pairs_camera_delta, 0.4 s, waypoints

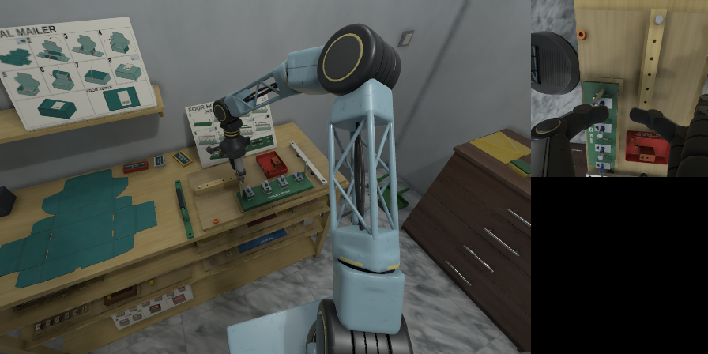R -119 -21 985, 1 75 66, -39 -61 69, 31, tips 0 -28 158, 30 125 157, 0 26 160, -30 121 160. Camera 1636, 0 -70 -71

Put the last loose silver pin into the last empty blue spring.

position x=-154 y=+19 z=+13 rotation rx=+2.2 ry=-0.4 rz=+0.3 grip=+1 thumb thumb_x=+0 thumb_y=+0 thumb_z=+0 index index_x=+0 index_y=+0 index_z=+1 middle middle_x=+0 middle_y=-1 middle_z=+0 ring ring_x=+0 ring_y=+5 ring_z=-4
